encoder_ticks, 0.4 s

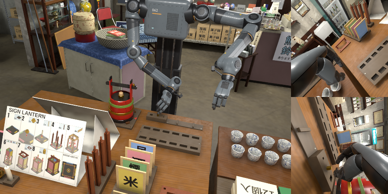R joints 22 0 -93 59 -36 -89 82, 404 59 71, 39 -54 -75, 92 26 29, 8, tips 17 29 124, 25 63 124, 6 44 75, -13 40 67. L joints 25 89 -53 110 56 -30 37, 556 393 274, 0 0 -100, -99 17 0, 7, tips 16 -30 123, 25 -63 125, 6 -44 75, -13 -40 66. Torso joints 872. Base. Camera 1661 329 938, -82 -23 -51, -29 96 4
2302,2042,985,2724,1636,1034,2984,8,17,29,124,25,63,124,6,44,75,-13,40,67,2336,3065,1446,3299,2691,1710,2471,7,16,-30,123,25,-63,125,6,-44,75,-13,-40,66,872,0,0,2048

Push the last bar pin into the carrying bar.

2300,2041,985,2721,1636,1035,2986,8,16,29,123,25,63,125,6,44,75,-13,40,67,2333,3067,1447,3302,2688,1712,2474,7,16,-30,123,25,-63,125,6,-44,75,-13,-40,66,872,0,0,2048
